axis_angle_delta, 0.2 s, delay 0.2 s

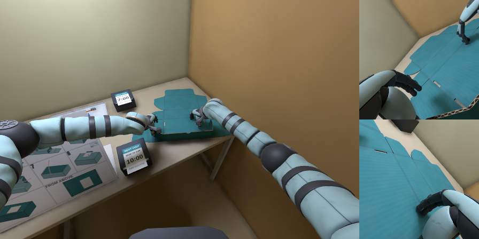R 652 -111 815, 1 1 -100, 90 44 1, 62, tips 12 2 104, 18 76 105, 4 77 105. L 584 104 859, 13 -13 -98, -99 6 -14, 63, tips 13 -1 104, 18 -77 106, 3 -77 106. Base. Head -2 40. Camera 134 -2 1382, 69 -3 -72, -3 -100 0

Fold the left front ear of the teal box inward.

right position: -0.1 -0.1 -1.0; rotation: 0.71 -0.68 -0.17 0.4; gripper: 6.1; thumb: 0.4 0.1 0.0; index: 0.0 0.0 0.0; middle: -0.1 0.0 0.0
left position: 2.4 -4.8 1.0; rotation: 0.29 -0.95 0.06 0.1; gripper: 6.2; thumb: 0.0 -0.1 0.0; index: 0.0 0.1 0.0; middle: 0.0 0.0 0.0
base: 0.0 0.0 0.0
